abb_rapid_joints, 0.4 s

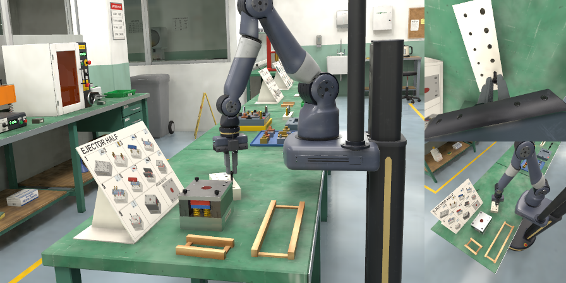R joints -29 43 114 0 23 90, 346 161 90, 0 0 -100, -87 -49 1, 12. Torso joints 592. Base. Camera 6 1712 531, 25 -95 -21, -97 -24 -5
MoveAbsJ [-29.3,42.7,114.4,0.0,23.2,90.1], vmax, fine, tool0;
g_MoveTo 12.1;
Set_torso [592.1];
Set_base [0.0,0.0,0.0];

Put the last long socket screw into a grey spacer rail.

MoveAbsJ [-32.1,32.1,113.2,-0.3,34.7,85.7], vmax, fine, tool0;
g_MoveTo 0.0;
Set_base [0.0,-0.1,0.0];
